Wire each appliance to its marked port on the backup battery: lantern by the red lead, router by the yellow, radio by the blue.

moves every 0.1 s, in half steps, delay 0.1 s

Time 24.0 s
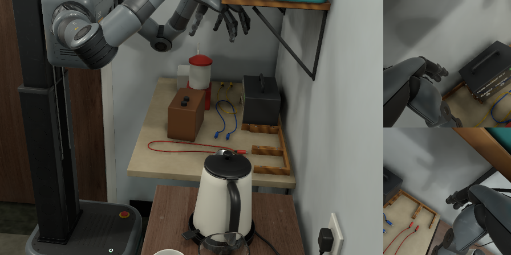C529 R518602572499600500599501490096t517487622i529606624m506607625r482607621e444596513 L542628679499600500400499510096t517513622i529394623m506393625r482393621e473651711

hold
B495500495
B482500482
B466501465
R482494497 L486492497 B456502453
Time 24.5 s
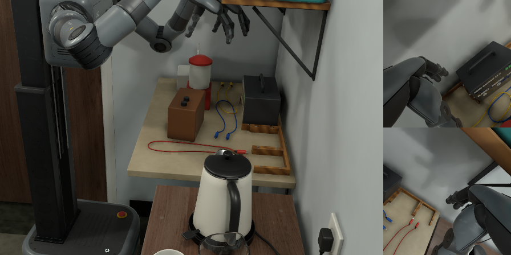C529 R513603569498600500599502487096t517487622i529606623m506607625r482607621e439596513 L540629675498600500401498513096t517513622i529394623m506393625r482393621e471651710

B454502451
L486492497 B459502459
B472501474
L518510505 B489500492
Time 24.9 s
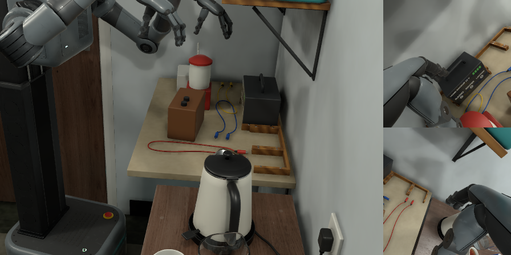C529 R479601555500600501596500473096t517487622i529606623m506607625r482607621e402595511 L521626657500600500404500527096t517513622i529394623m506393625r482393621e462651702

R526508504 L520512505
hold
hold
hold
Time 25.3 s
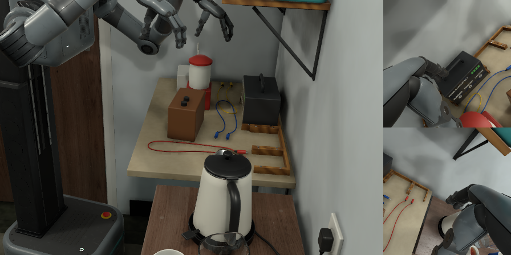C529 R483602556499600500596501473096t517487622i529606623m506607625r482607621e398596512 L524629658499600500404499527096t517513622i529394623m506393625r482393621e460651701

hold
hold
hold
hold
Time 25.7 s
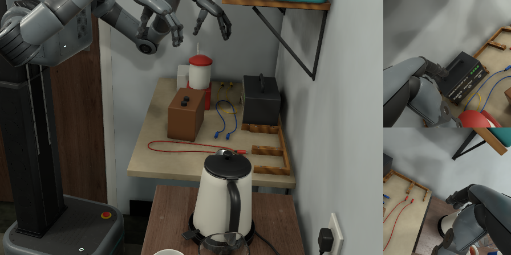C529 R481602556499600500596501473096t517487622i529606623m506607625r482607621e398596512 L522628658499600500404499527096t517513622i529394623m506393625r482393621e460651701

L500500500
L496498500
Lt500504499i501495498m500498499
Lt500512494i501491495m500491495r499495497
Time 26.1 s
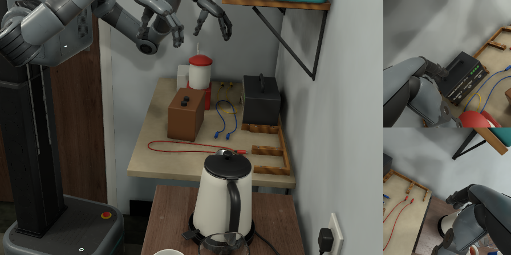C529 R480602556499600500596501473096t517487622i529606623m506607625r482607621e398596512 L522628658499600500404499527096t517513622i529393623m506393624r482393621e460651701

Lt500519489i502482489m500483489r499487492
Lt500520487i502481486m500481487r498483489
Lt500514489m500488490r498483487
Lt500507494i501491491m500491492
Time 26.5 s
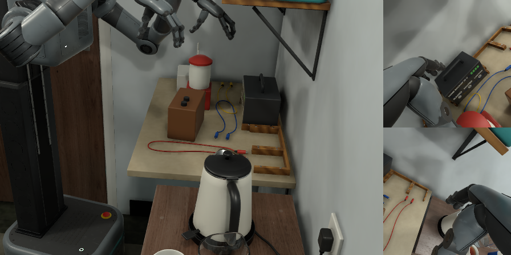C529 R481602556499600500596501473096t517487622i529606623m506607625r482607621e398596512 L523628658499600500404499527096t517533611i531376614m506376613r481379612e460651701

Lt500503497i501496495r499493494
Li500498497r500496497
L501500492502500496500t500497502i500504503m500503504r500503503
L505500458511498483500i500504503m500501501
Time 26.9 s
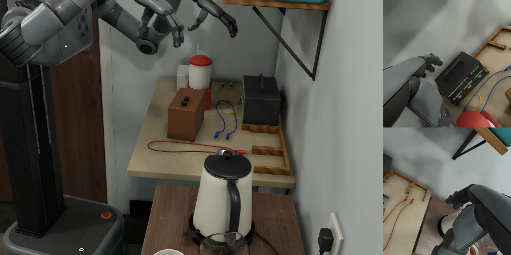C529 R481602556499600500596501473096t517487622i529606623m506607625r482607621e398596512 L522628657500600500404500527096t517537607i532371607m506369608r480370605e460651701

L508502420522500470500t500489507i500508505m500503501
L502504392529504454500t500497502i500502502m500502502
L493508375530508444500t500493505i500505503m500505503
L483512376528516442500t500503498i500498499m500501502
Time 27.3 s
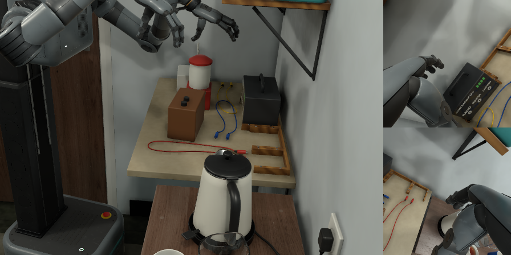C529 R481602556499600500596501473096t517487622i529606623m506607625r482607621e398595512 L524628639527595518407521530096t517530611i531376611m506373611r480374609e463648700

L476516386528526442500
L472520396528532444500m500499500
L467524403528536448500e508488505
L466528413530542452500e509486513
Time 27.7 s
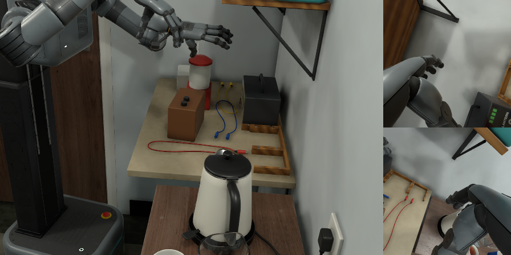C529 R481602556499600500596501473096t517487622i529606623m506607625r482607621e398596512 L521631615568568527431548554096t517532610i531375611m506374612r480374609e465646697

L468530421531544456500e509484517
L471532430533544460500e511480517
L477532434537544461500
L482532441539546463500
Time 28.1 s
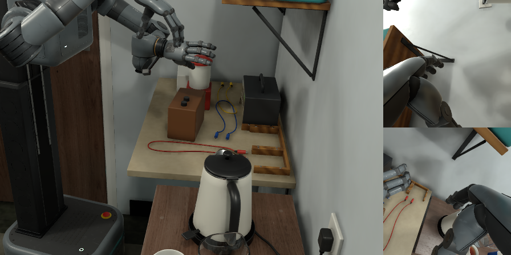C529 R481602556499600500596501473096t517487622i529606623m506607625r482607621e398596512 L514636597593535513470547583096t517532610i531375610m506374612r480374609e467642699

L486530447541546465500
L489528453543544465500
L493526457543542467500e521450512
L495522464544542469500e523442512
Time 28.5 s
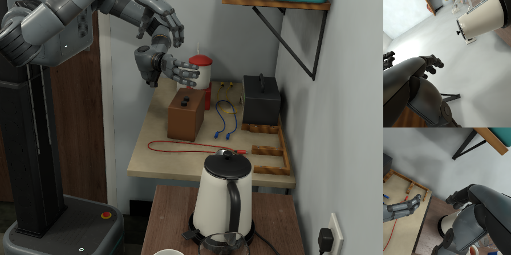C529 R481602556499600500596501473096t517487622i529606623m506607625r482607621e398596512 L511642584599508487511520597096t517532610i531375610m506374612r480374609e471635702

L496518468544544469500e521442510
L498514472544544469500e519440509
L498512478546544471500
L493510485546546473500
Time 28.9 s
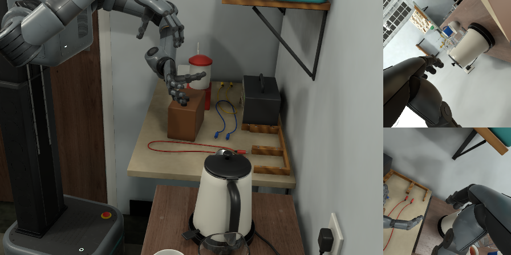C529 R481602556499600500596501473096t517487622i529606623m506607625r482607621e398596512 L510646576590494456543481588096t517532610i531375610m506374612r480374609e476623704

L488506493546546475500
L488504501548546477500
L483502511548546479500
L480502523549544482500
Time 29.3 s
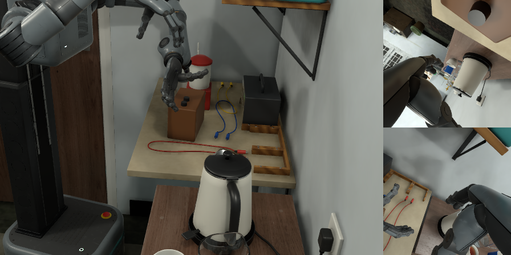C529 R481602556499600500596501473096t517487622i529606623m506607625r482607621e398596512 L506648574568501426561444556096t517532610i531375610m506374612r480374609e478609705

L477502534553544484500
L476500548555542486500
R500502502 L475500562557538488500
R503508508502500502500 L478498577559534490500
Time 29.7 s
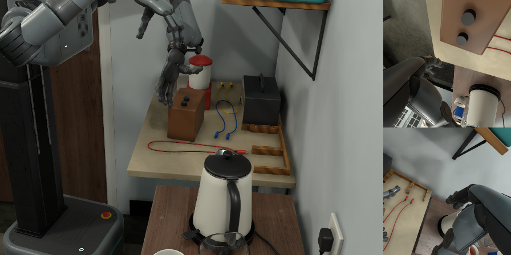C529 R481602556499600500596501473096t517487622i529606623m506607625r482607621e398596512 L500649583542527414563423507096t517532610i531375610m506374612r480374609e478593705

R511518521504498504500 L481494589563530491500
R525540546509496509500 L487490601565524491500
R535562567517494515500 L492486610567520491500
R544574579522492522500 L498480614567516491500
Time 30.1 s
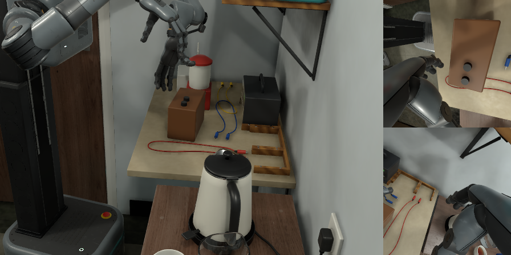C529 R484608563494600506597508475096t517487622i529606623m506607625r482607621e403598513 L496649604528563428554427458096t517532610i531375610m506374612r480374609e475576706

R548580584526492524500 L502476616563510491500
R546582584528490528500 L506472615561506488500
R546582584528488530500 L510470613561504488500
R546580586530488532500 L514470611561504488500
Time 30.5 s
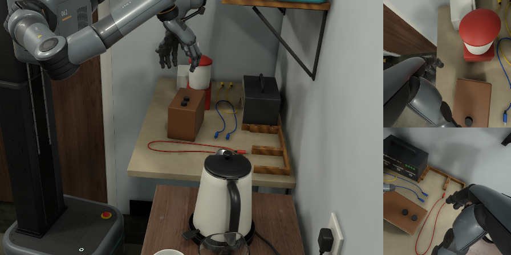C529 R494626583472593524594532486096t517487622i529606623m506607625r482607621e418607521 L497645631530587462544451424096t517532610i531375610m506374612r480374609e469565707

R548582586530490532500e563554569 L522476610559506488500
R548584584528490530500e561550577 L535494601553508490500e493480487
R546584584524492530500e554540582 L544512587547512493500
R540574577518494523500 L545522567536514499500
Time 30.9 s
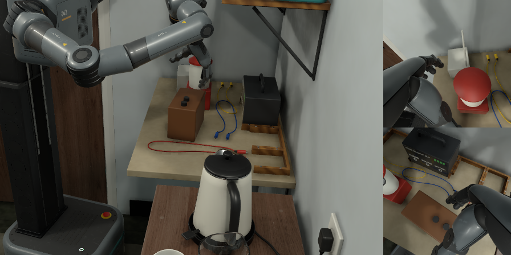C529 R503643602448576539583555503096t517487622i529606623m506607625r482607621e433618536 L503642656536593498537483408096t517532610i531375610m506374612r480374609e466559706

R535564567515494517500 L539526547526514502500
R526550552511496513500 L524520524514510501500
R517536537506498506500 L509510511508506501500
R509516517 L502504502
